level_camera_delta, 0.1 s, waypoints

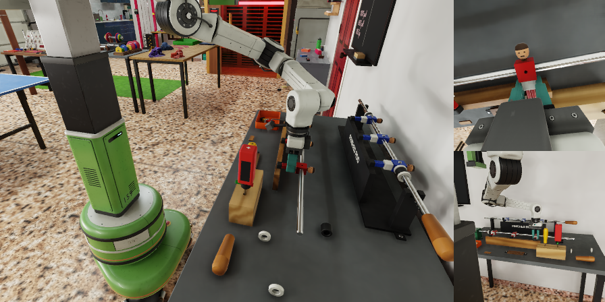R 219 466 704, -1 100 0, -26 0 -96, 26. Base. Camera 1366, 0 50 86, 100 0 0

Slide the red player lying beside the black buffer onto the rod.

R501500505500500500517 B500500500
